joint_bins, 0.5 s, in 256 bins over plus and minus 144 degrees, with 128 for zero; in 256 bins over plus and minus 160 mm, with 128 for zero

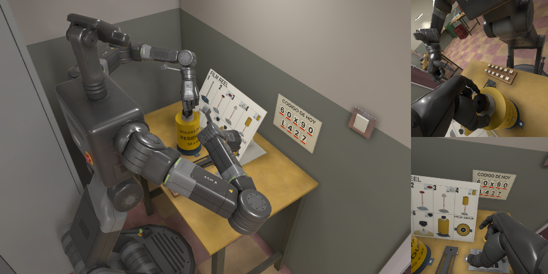R joints 54 58 -71 138 29 -73 108, 392 -132 212, 14 47 -87, 95 -31 -1, 44, tips 15 7 125, 15 87 126, 7 43 74, -10 40 66, -21 39 59. L joints 80 43 -84 98 117 -78 -72, 384 123 222, 0 2 -100, 53 84 1, 37, tips 15 -11 124, 15 -82 125, 6 -44 66, -10 -41 59, -22 -40 54. Torso joints 381. Base. Camera -235 -826 1097, 45 59 -67, 79 -61 0

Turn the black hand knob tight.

128 128 128 128 128 128 128 117 128 128 128 128 128 128 128 128 128 128 128 128 128 128 128 130 138 123 146 101 149 184 103 128 127 128 128 128 128 128 128 132 128 129 132 129 129 131 128 128 128 128
